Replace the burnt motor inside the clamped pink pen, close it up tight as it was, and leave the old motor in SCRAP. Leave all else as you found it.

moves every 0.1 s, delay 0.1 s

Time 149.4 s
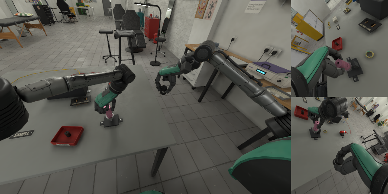C542 R526575346500600500418500557023t515527624i524565626m506566625r490543556l478542551e609559286 L459601335500600500596500529025t515475624i524434625m506436625r490460566l479461559e434536277 E480534

Rt502514497i499494498m500493498 L499499500500548499500i499504499r500500497e468482489
L499499499500555499500t500487497i499507499m500506498r500500497l501499497
L499499500500558499500t501486496i499508498m500507498r500500497
L499500500501559499500t501484496i499509498m500508498r500500497l500500498
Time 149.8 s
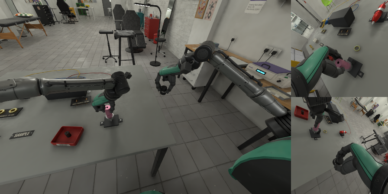C542 R526575346500600500418500557023t516528624i524565625m507566625r490543556l478542551e609559287 L458601335500600500592500461023t515473624i523434625m506436625r490460562l479461555e422530273 E480534

L499500500501560499500r500500497l500500498
L500499500500560499500t500484495l500500498e460494470
L500500500500559500500m499507497r500499498l500499498
L500500500500557499500e472496473
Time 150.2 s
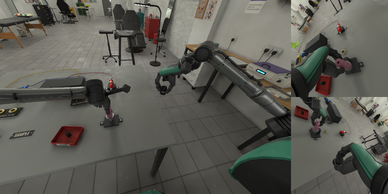C542 R526575346500600500418500557023t516528624i524565625m507566625r490543556l478542551e609559286 L458601336499600499532499405022t516472624i523434625m507437625r491460559l479460553e404527262 E480534

L500500500500553499500
L500500500500545499500t500486496i499510497m500508497r499499499l500499499
L500500500500539498500
L501499500500536498500
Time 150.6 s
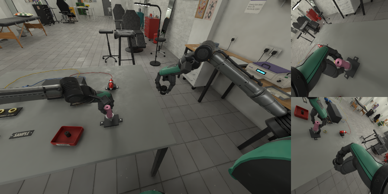C542 R526575346500600500418500557023t516528624i524565625m507566625r490543556l478542551e609559286 L458601336499600500469499405022t515471624i523433626m506436625r490459558l479459552e396526253 E480534

L501499500500536499500r500499499l500499499
L501499500500536499500e500533503
L501499500499537499500e505544506
L500499500499543499500e515547513
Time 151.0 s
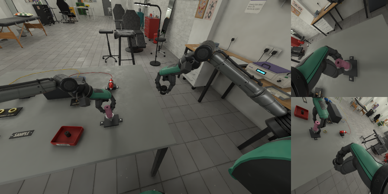C542 R526575346500600500418500557023t516528624i524565625m507566625r490543556l478542551e609559286 L458601336499600500422500437022t514472624i524434625m506436625r490458556l478458551e394534253 E480534

L500500500500552500500
L501500500500558500500
L501499500500560500500
L501499500500554499500
